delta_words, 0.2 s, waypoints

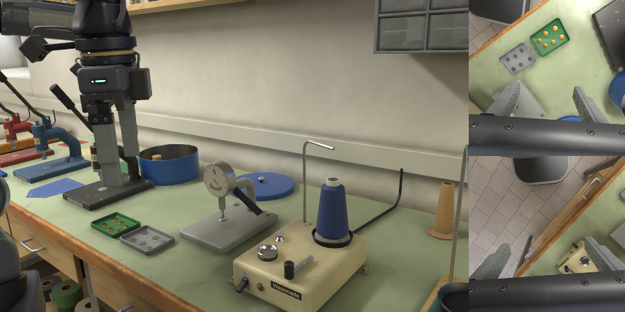R -152 147 494, 0 100 0, -6 0 100, 110. L -261 197 920, 2 100 1, -20 -1 98, 79. Camera 1307, -2 29 96, 100 5 0

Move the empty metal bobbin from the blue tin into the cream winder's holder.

R right 3 near 31 tipaway 0 L right 4 down 14 away 57 tipaway 1 ccw 9 tipright 1 close 40
